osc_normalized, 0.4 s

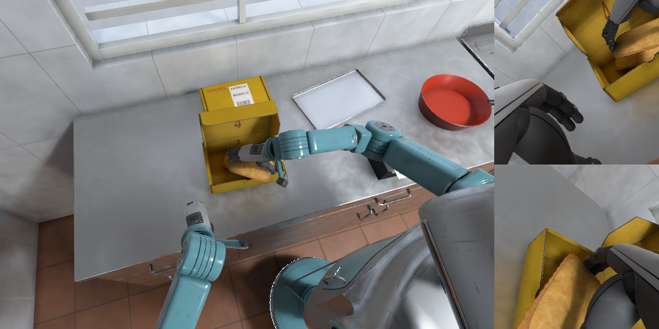R 527 47 1014, 6 -9 -99, 82 57 0, 96, tips 15 -22 117, 21 116 117, 4 117 118. L 433 271 1086, 0 0 -100, -98 21 0, 50, tips 15 -15 125, 21 -79 125, 5 -79 126. Base. Camera 238 288 1777, 35 -27 -89, -59 -81 1

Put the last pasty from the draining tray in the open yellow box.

[0.191, -0.029, -0.026, 0.000, 0.000, 0.000, -1.00, 0.000, 0.000, 0.000, 0.000, 0.000, 0.000, 0.000, 0.000, 0.000, 0.000, 0.000, 0.000, 0.000, 0.000, 0.000, -0.04, 0.000, 0.000, 0.000, 0.000, 0.000, 0.000, 0.000, 0.000, 0.000, 0.000, 0.000, 0.000]
